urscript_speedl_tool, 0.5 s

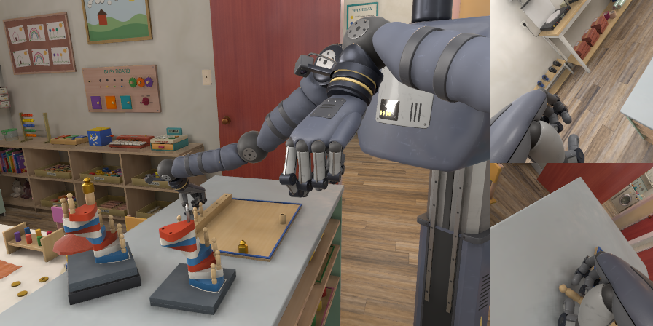R -212 537 1308, 16 98 -6, 36 0 93, 12, tips 17 28 106, 18 66 108, 6 44 74, -10 40 66, -21 39 60. L 83 187 496, 0 100 0, 74 0 67, 9, tips 18 -30 106, 18 -64 107, 7 -44 74, -10 -40 66, -22 -39 59. Base. Camera 541, -1 26 96, 100 5 0

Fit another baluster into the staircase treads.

speedl(in_tool([0.002, 0.000, 0.009, 0.00, 0.00, 0.00]), a=5) # right
rq_move(243) # right
set_thumb([0.000, 0.010, 0.002]) # right
set_index([0.000, -0.008, 0.000]) # right
set_middle([0.000, 0.000, 0.000]) # right
set_ring([0.000, 0.000, 0.000]) # right
set_little([0.000, 0.000, 0.000]) # right
speedl(in_tool([0.000, 0.000, 0.000, 0.00, 0.00, 0.00]), a=5) # left
rq_move(230) # left
set_thumb([0.000, 0.000, 0.000]) # left
set_index([0.000, 0.000, 0.000]) # left
set_middle([0.000, 0.000, 0.000]) # left
set_ring([0.000, 0.000, 0.000]) # left
set_little([0.000, 0.000, 0.000]) # left
set_base([0.000, 0.000, 0.000])
